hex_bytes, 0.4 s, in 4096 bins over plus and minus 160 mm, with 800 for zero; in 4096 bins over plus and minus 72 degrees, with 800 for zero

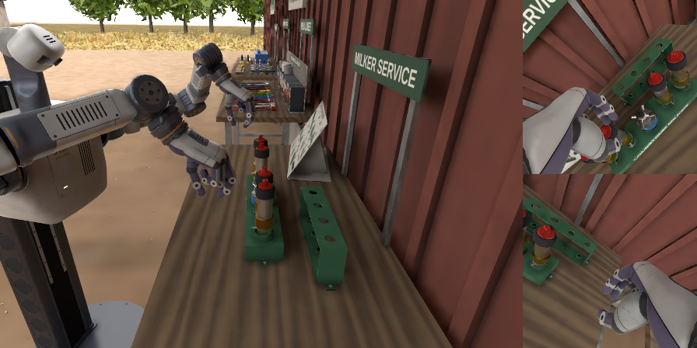R -100 325 602, 3 100 1, 100 -3 2, 25, tips 15 27 125, 24 67 125, 6 67 125, -10 40 66, -22 39 59. L -65 304 1025, 0 100 0, -97 0 23, 25, tips 15 -26 124, 24 -67 125, 7 -67 125, -10 -40 66, -21 -39 60. Base. Camera 641, 1 43 90, 100 -1 0

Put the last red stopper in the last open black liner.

4125A576C8167F08B4BBA800800800800800800800800800800800800800800800800800800800800800BC9800800800800800800800800800800800800800800800800800800
